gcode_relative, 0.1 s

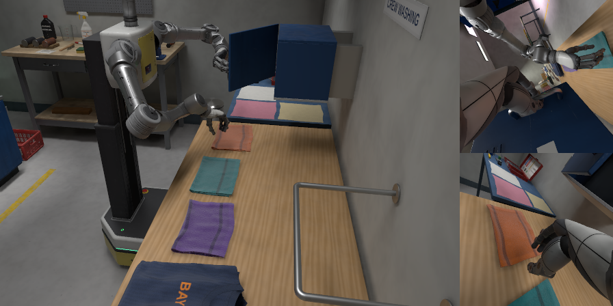R 489 -109 932, 10 10 -99, 67 73 14, 34, tips 15 26 134, 25 76 136, 6 76 135, -12 76 132. L 534 18 1206, 75 -60 -26, 63 78 0, 0, tips 18 -45 133, 23 -55 135, 7 -51 133, -12 -51 131. Base. Camera 775 -1695 1749, -12 85 -51, 99 14 1

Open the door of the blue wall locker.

T2 G91 G1 X-9.8 Y9.9 Z0.0 A0.0 B0.1 C-1.3 S0.4
